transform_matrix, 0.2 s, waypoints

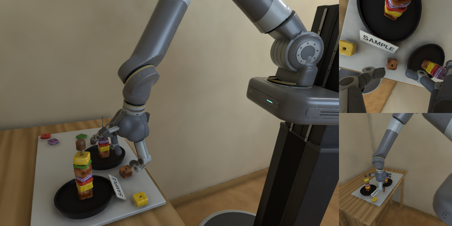R 597 93 67, 14 -14 -98, 68 -71 20, 47, tips 0 -36 157, 30 124 157, 0 34 160, -30 125 157. Base. Camera 548 671 443, -13 -93 -35, -99 11 7
matrix: 0.719 0.681 0.138 0.597 0.695 -0.706 -0.140 0.093 0.003 0.196 -0.981 0.067; gripper: 0.047; thumb: 0.000 -0.036 0.157; index: 0.030 0.124 0.157; middle: 0.000 0.034 0.160; ring: -0.030 0.125 0.157
base: 0.000 0.000 0.000

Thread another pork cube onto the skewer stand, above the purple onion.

matrix: 0.723 0.677 0.138 0.598 0.691 -0.708 -0.146 0.093 -0.001 0.201 -0.980 0.043; gripper: 0.048; thumb: 0.000 -0.036 0.158; index: 0.030 0.123 0.158; ring: -0.030 0.125 0.156
